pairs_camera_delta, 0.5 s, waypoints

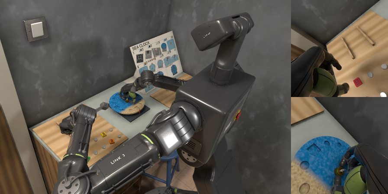R -104 26 1311, -9 79 61, -85 -38 36, 13, tips 17 28 107, 18 65 108, 7 45 63, -10 43 56, -22 41 51. L -292 161 975, -9 78 62, 73 47 -49, 21, tips 15 -22 125, 15 -71 126, 7 -44 74, -10 -40 66, -22 -39 59. Base. Camera 864, 9 -79 -61

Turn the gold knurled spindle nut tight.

R: position x=-1 y=+0 z=+0 rotation rx=+5.2 ry=-47.1 rz=-35.9 grip=+1 thumb thumb_x=+0 thumb_y=+0 thumb_z=+0 index index_x=-1 index_y=+1 index_z=+0 middle middle_x=+0 middle_y=-2 middle_z=+10 ring ring_x=+0 ring_y=-2 ring_z=+7 little little_x=+0 little_y=-2 little_z=+5 | L: position x=+0 y=+0 z=+0 rotation rx=+0.0 ry=+0.0 rz=+0.0 grip=-1 thumb thumb_x=+0 thumb_y=+0 thumb_z=+0 index index_x=+1 index_y=+0 index_z=+0 ring ring_x=+0 ring_y=+0 ring_z=+0 little little_x=+0 little_y=+0 little_z=+0 | base forward=+0 left=+0 turn_left=+0.0
